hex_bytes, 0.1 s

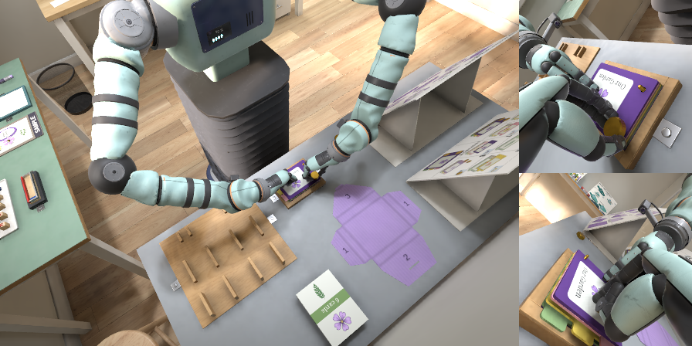R 18 787 411, 37 91 21, 79 -42 45, 0, tips 18 37 68, 14 43 105, 5 37 63. L 98 782 436, 0 100 0, 96 0 28, 17, tips 12 -23 104, 20 -53 106, 5 -53 105. Base. Camera 819, -8 86 50, 100 9 0

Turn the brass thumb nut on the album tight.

800800800800800800FFF8008008008008008008008008007FD8047FF8097FD9EFF6E7F782A80E8007F1807800800800800800800
